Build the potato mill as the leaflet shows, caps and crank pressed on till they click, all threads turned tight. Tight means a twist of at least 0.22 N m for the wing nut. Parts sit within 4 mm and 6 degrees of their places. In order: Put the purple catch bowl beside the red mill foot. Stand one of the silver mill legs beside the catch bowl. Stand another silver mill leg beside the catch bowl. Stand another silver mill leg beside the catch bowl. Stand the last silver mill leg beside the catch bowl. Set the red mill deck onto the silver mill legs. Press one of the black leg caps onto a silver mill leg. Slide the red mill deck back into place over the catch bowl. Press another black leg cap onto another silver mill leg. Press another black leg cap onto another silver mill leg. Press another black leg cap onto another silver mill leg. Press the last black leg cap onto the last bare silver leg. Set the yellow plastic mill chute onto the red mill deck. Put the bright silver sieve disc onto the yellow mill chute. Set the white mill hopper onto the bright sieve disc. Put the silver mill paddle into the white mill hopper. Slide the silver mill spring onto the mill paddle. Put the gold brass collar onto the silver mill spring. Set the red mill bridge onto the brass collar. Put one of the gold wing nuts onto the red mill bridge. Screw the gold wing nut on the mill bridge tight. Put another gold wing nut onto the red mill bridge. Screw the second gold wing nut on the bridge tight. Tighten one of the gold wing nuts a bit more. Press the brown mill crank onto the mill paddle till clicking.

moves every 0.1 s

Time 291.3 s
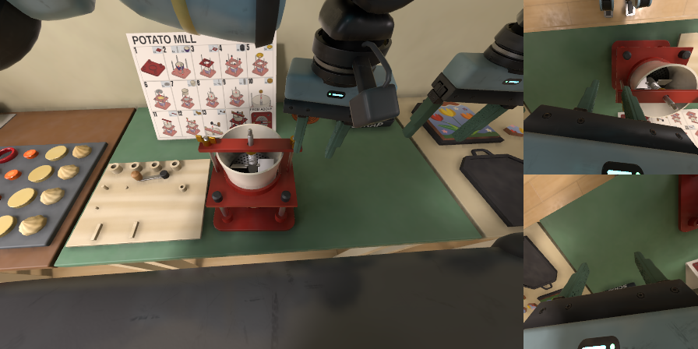C556 R584559311500600500401500512081e638526262 L523556300500600500402500521041e447502289 E496556

L484500507500487500500
L488500515500487501500
L493500521500487501500
L499501524500487500500
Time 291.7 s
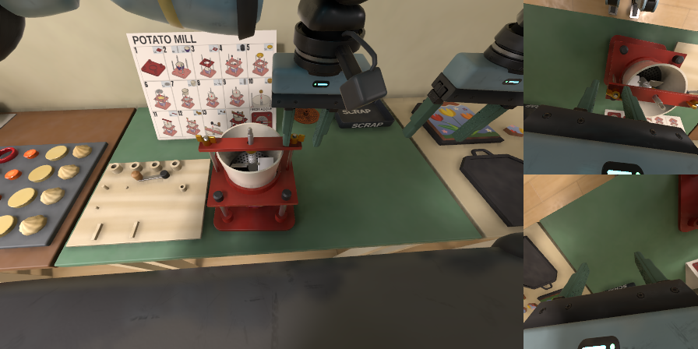C556 R584559311500600500401500512081e638526262 L519556306500600500400500502041e444502289 E496556

L502501524500487500500
L509501519500487500500e514500499
L515500510500487500500e519497497
L517499502500488500500
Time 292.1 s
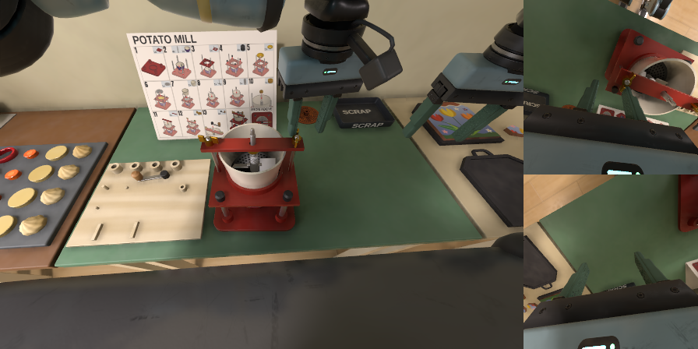C556 R584559311500600500401500512081e639526262 L523557313500600499402500481042e450502289 E496556

L516500495500488500500
L513500489500487500500
L509500484500487499500
L501500483500487500500
